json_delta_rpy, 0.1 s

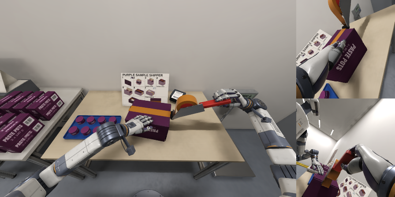R 478 -345 339, 0 95 -30, 6 30 95, 16, tips 17 36 124, 21 67 126, 4 67 124, -12 63 121, -28 65 110. L 406 46 161, 13 -12 -98, -72 67 -18, 30, tips 56 -104 74, 27 -143 97, 4 -154 101, -18 -144 97, -40 -122 85. Base. Head 0 43. Camera 131 0 688, 73 0 -68, 0 -100 0

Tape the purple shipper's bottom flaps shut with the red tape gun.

{"right": {"position": {"x": -0.8, "y": -2.6, "z": -8.5}, "rotation": {"roll": 3.4, "pitch": -0.7, "yaw": -0.1}, "grip": 0.03}, "left": {"grip": 0.15, "middle": {"middle_x": 0.7, "middle_y": 1.2, "middle_z": 0.7}}}
